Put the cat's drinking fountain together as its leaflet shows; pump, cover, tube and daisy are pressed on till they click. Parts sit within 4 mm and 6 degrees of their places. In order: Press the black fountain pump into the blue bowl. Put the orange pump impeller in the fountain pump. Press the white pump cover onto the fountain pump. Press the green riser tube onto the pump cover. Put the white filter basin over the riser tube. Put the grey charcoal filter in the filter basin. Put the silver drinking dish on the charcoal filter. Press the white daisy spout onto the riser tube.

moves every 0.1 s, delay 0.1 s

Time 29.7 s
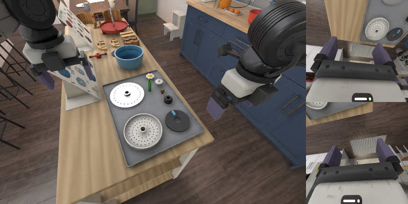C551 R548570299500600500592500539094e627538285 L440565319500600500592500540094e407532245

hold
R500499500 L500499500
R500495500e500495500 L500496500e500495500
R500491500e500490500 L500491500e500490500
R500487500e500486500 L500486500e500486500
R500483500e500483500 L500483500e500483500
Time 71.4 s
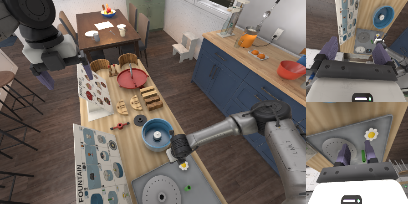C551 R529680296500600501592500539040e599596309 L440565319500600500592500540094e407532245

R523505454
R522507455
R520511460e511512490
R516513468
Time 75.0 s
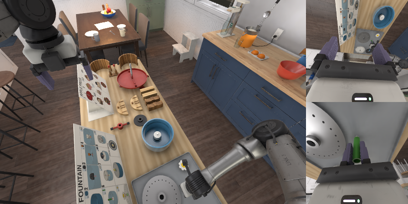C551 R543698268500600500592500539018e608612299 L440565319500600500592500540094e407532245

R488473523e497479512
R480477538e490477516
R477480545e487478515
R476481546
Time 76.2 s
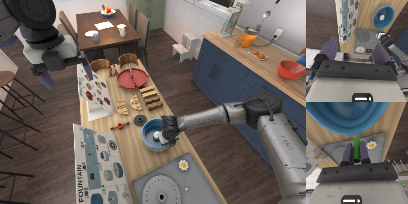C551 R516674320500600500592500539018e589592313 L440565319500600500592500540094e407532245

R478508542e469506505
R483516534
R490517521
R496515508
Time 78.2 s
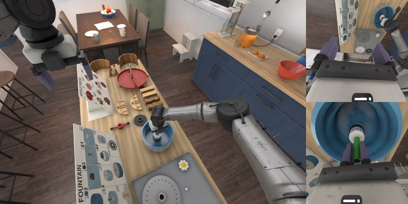C551 R505687340500600500592500539018e571600314 L439565319500600500592500540094e407532245

R502509497
R503513495
R503515495
R503515495
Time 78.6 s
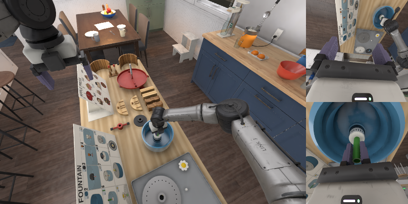C551 R505688340500600500592500539018e571601313 L440565319500600500592500540094e407533245

hold
hold
R502509497
R501504499500500500516
R501503499
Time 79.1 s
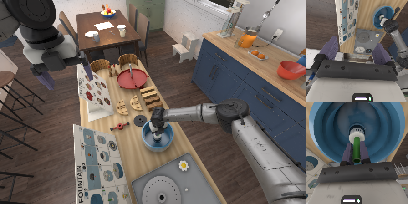C551 R505688340500600500592500539018e571601314 L439565319500600500592500540094e407533245

hold
R500501500
hold
hold
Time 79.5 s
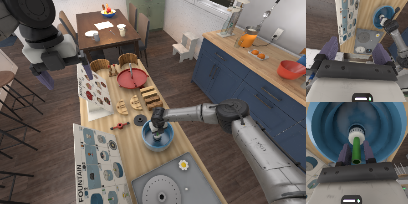C551 R506689340500600500592500539034e571601314 L440565319500600500592500540094e407532245

hold
hold
R500492500
R500482500
R500474500
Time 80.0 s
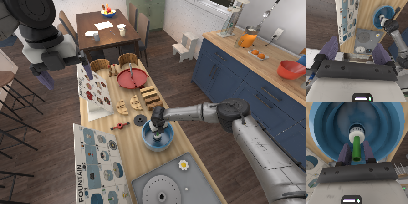C551 R506686340500600500592500539034e572601314 L440565319500600500592500540094e407532245

R501471496
R505477479
R508486460499500500516
R511495449
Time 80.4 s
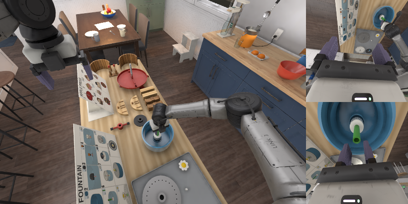C551 R507676334500600501592500539034e577594315 L440565319500600500592500540094e407532245

R511501447
R511505446e513501497
R511506446
R512507447
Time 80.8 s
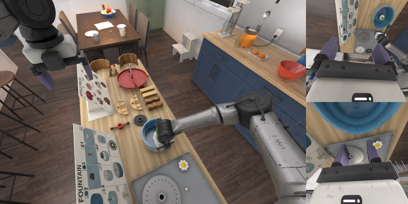C551 R512676310500600500592500539050e585593314 L440565319500600500592500540094e407532245

R512508446
R511509446
R511509447
R512509447
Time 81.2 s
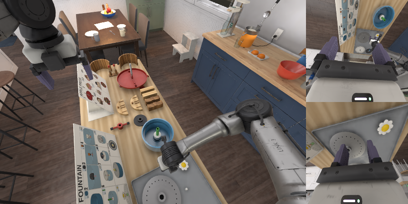C551 R518679287500600500592500539050e588599312 L440565319500600500592500540094e407532245

R511509447
R511510447
R511511447e490527491
R511511447
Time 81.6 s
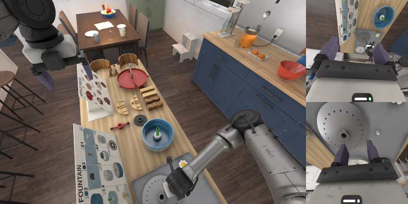C551 R523683263500600500592500539050e587609308 L440565319500600500592500540094e407532245

R511511448
R511512448
R511512448
R511512447
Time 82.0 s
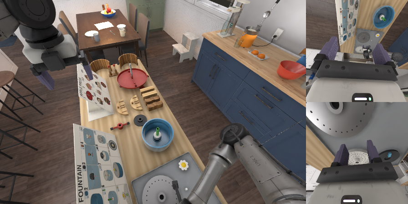C551 R528689240500600500592500539050e582624301 L440565319500600500592500540094e407532245

R511513447
R511514448
R511514449e477531472
R510515452e451519484
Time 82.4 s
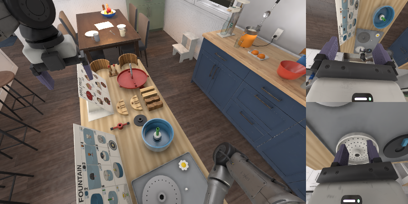C551 R533694217500600500592500539050e577641288 L440565319500600500592500540094e407532245

R508514460e439510489
R506512473e454506490
R504509485e474503493
R503506493e486501496
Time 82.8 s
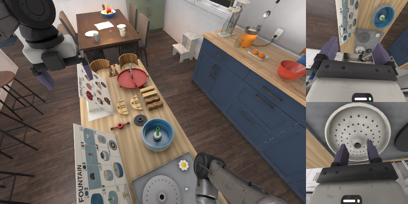C551 R537700201499600500592500539050e557648281 L439565319500600500592500540094e407532245

R500504497
hold
hold
R500500500
hold
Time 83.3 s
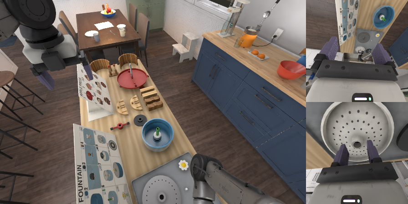C551 R537702200500600500592500539050e553648280 L440565319500600500592500540094e407532245

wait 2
R501506500e495499500
R501511500e492498500
R499513501
R500512500500500499500
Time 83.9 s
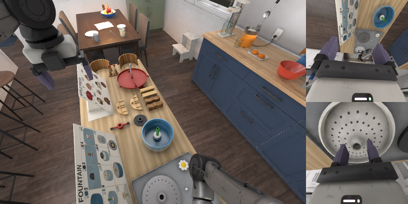C551 R537704200500600500592500539050e551648280 L440565319500600500592500540094e407532245

R501508500
hold
hold
R500500500500500500469
